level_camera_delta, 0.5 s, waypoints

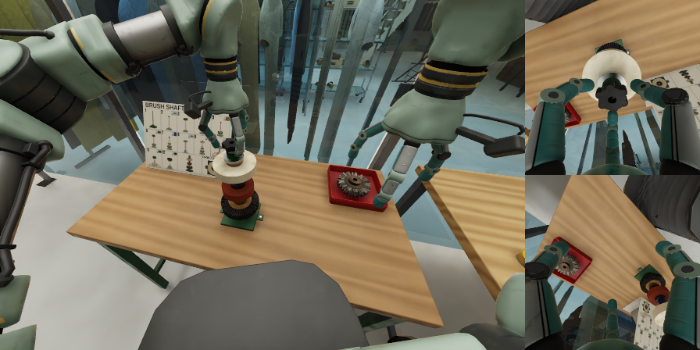R 234 228 244, 0 100 0, -100 0 4, 134, tips 0 -75 146, 65 37 147, -65 37 147. L -78 243 375, -1 100 0, -100 -1 1, 60, tips 0 38 147, 33 -19 147, -33 -19 147. Base. Head -7 43. Camera 556, 0 69 73, 100 0 0

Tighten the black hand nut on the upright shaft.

R500500500500500500501t500500500i500500500m500500500 L500501500500426499469t500482500i485508500m514508500 B500500500
